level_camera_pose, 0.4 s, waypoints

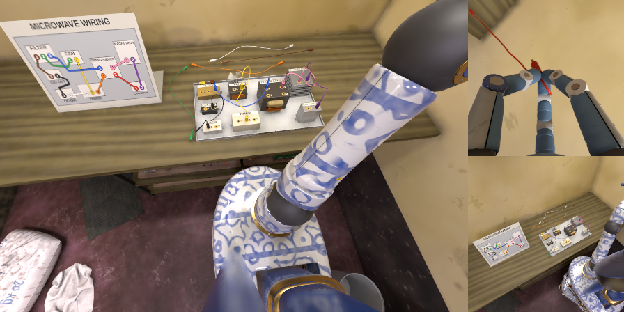R 592 99 439, 57 68 46, 57 -73 37, 2, tips 0 -16 146, 5 -1 148, -5 0 149. Base. Head -7 66. Camera 1456, 0 91 41, 100 0 0
R648525360557568546557427537002t500500500i500500500m500500500 B500500500 E500500

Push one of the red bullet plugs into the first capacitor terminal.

R638547358549577541567437538004t500503499i488497493m513496493
